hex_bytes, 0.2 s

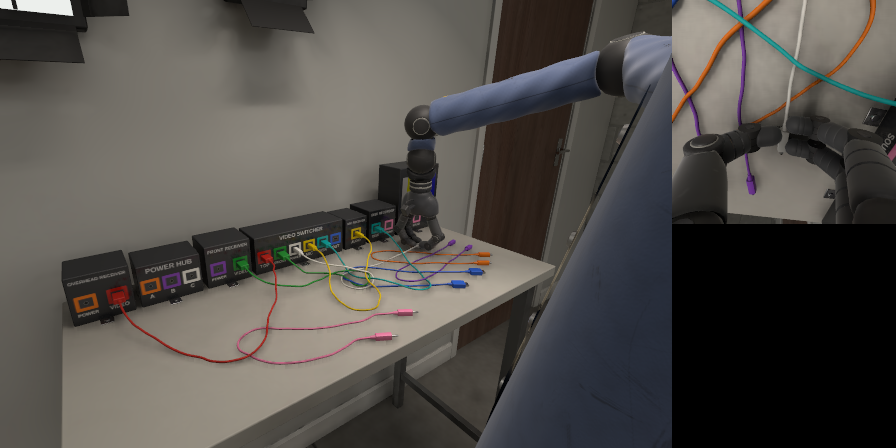R 246 414 992, 7 99 7, -68 -1 73, 3, tips 0 -14 158, 15 11 158, -15 12 160. Base. Camera 423, 0 33 95, 100 0 0

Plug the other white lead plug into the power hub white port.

7E37F66ED800800800FFF800800800800800800800800800800800800
